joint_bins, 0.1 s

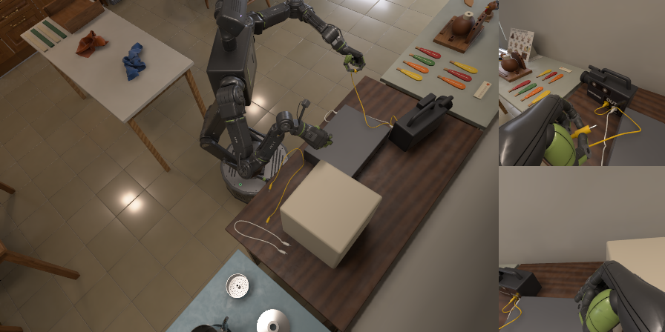R joints 19 47 14 131 44 -93 80, 470 -336 350, 50 49 -71, 71 -71 0, 0, tips 21 44 80, 17 48 124, 6 44 74, -10 40 66, -22 39 60. L joints 77 46 -80 101 51 -50 93, 594 104 259, 16 -59 -79, -97 -26 0, 1, tips 18 -35 106, 19 -56 108, 7 -46 62, -10 -43 55, -22 -42 50. Torso joints 466. Base. Camera 396 -1108 1501, -18 46 -87, 98 13 -14

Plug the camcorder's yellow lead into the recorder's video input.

128 126 119 134 118 128 132 0 128 128 128 128 128 128 128 128 128 128 128 128 128 128 128 128 128 128 128 128 128 128 0 128 128 128 128 128 128 128 128 128 128 128 128 128 128 128 128 128 128 128
